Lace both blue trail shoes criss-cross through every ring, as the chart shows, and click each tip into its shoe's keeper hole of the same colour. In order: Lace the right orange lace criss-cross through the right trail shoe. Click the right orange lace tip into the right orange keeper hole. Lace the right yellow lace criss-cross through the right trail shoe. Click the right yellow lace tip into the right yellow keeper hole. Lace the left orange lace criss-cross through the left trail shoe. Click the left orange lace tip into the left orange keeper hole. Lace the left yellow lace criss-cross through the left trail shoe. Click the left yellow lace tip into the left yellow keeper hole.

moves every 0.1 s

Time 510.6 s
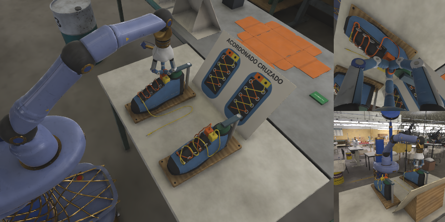C552 R501670439500600500582500557000t500491632i504503632m491505633e440606385

hold
hold
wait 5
R500495499
R500493498
R499492499
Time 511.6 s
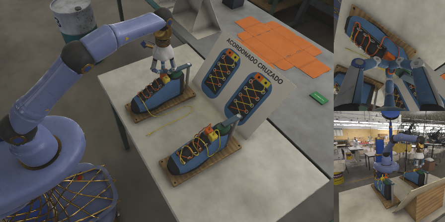C552 R501669439500600500582500557000t500491632i504503632m491505633e440606385

R499493499
R500497500
hold
R500500500
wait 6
R500501500
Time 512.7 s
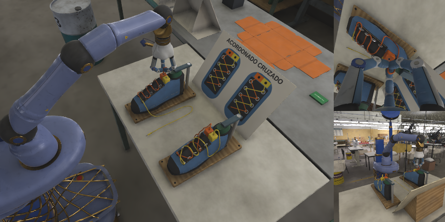C552 R501667439500600500582500557000t500491632i504503632m491505633e440606385

hold
hold
hold
R500501500501500499500
R500503500
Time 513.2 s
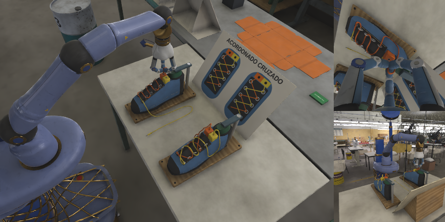C552 R501668439501600501582499557000t500491632i504503632m491505633e440606385

R500503500
R500504500
R500505500
R500505500
R500506500t500511492i487492488m517490486
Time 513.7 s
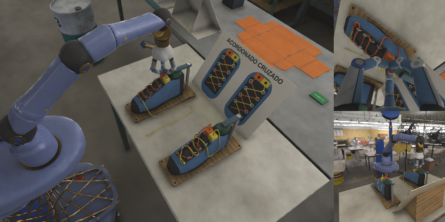C552 R501669439501600501582499557000t500491632i504503631m491505633e440605384

R500507500t500513491i485491486m518489484
R500508500t500514489i484490484m520488482
R500508500
R500507499
R500508499t500514490
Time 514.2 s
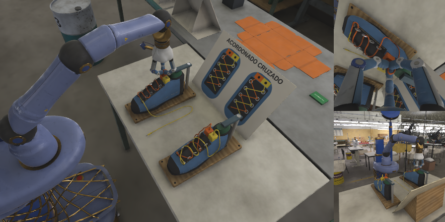C552 R501671439501600501582498557000t500491632i504503631m491505632e440605384

hold
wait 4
R501504500
R501500500
R500498499
R500497499
